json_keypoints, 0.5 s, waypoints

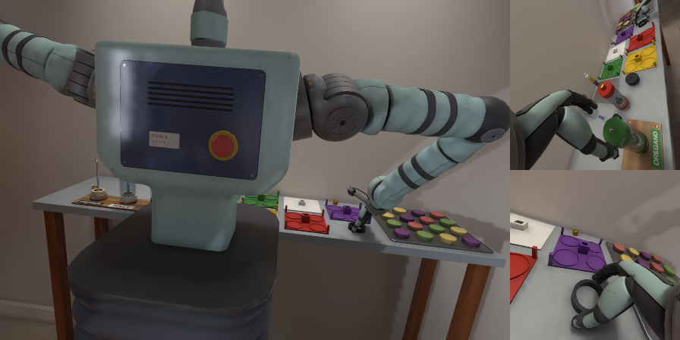R 385 -424 865, 19 32 -93, 87 -50 0, 66, tips 13 0 104, 20 78 105, 6 80 105. L 369 257 1047, 0 0 -100, -76 64 0, 68, tips 13 1 104, 20 -80 106, 5 -80 105. Base. Camera -522 -148 1244, 97 8 -24, 11 -99 8
{"right": {"points": [362.8, -462.4, 976.0, 347.8, -402.6, 864.4, 422.7, -445.6, 864.7], "thumb": [12.6, -0.2, 104.4], "index": [19.6, 77.8, 105.1], "middle": [6.1, 79.7, 104.9]}, "left": {"points": [368.3, 257.5, 1166.5, 334.8, 285.9, 1046.4, 402.2, 229.0, 1046.6], "thumb": [12.9, 1.0, 104.4], "index": [19.6, -80.0, 105.6], "middle": [5.2, -79.6, 105.0]}, "base": [0.0, 0.0, 0.000]}

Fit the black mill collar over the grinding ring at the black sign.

{"right": {"points": [362.8, -462.9, 974.9, 358.8, -409.4, 863.5, 410.6, -439.1, 863.4], "thumb": [12.8, 9.2, 104.4], "index": [19.6, 66.9, 105.1], "middle": [5.0, 72.7, 104.8]}, "left": {"points": [368.3, 257.2, 1166.8, 334.7, 285.6, 1046.8, 402.2, 228.7, 1046.9], "thumb": [12.7, 1.0, 104.3], "index": [19.6, -79.9, 105.6], "middle": [5.2, -79.8, 105.0]}, "base": [0.0, -0.1, 0.000]}
